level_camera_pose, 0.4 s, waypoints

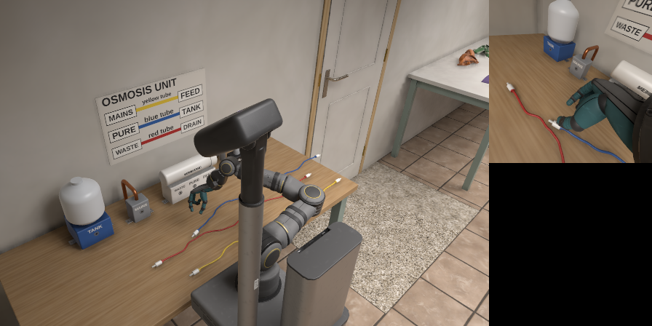R -166 953 1081, -13 88 -45, -88 11 47, 15, tips 12 20 104, 13 59 105, 5 36 63. Base. Camera 1074, 1 56 83, 100 -2 0
R459738520487588455412511547015t500500500i500500500m500500500 B500500500

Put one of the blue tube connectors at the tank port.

R460736525479590462412500547016i501501500m500500499 B500499500
